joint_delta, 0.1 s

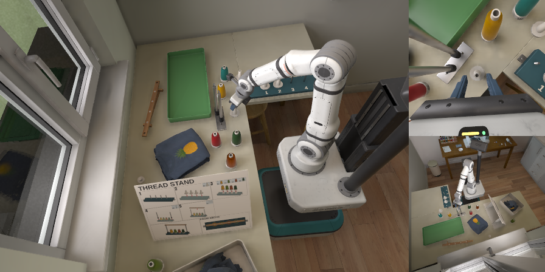R joints 45 3 135 0 24 0, 345 -283 880, 22 -22 -95, -70 -71 0, 44. Torso joints 374. Base. Camera 439 497 1907, 6 -52 -85, -99 7 -11

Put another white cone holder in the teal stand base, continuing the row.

R500506502500493500500 B500500500
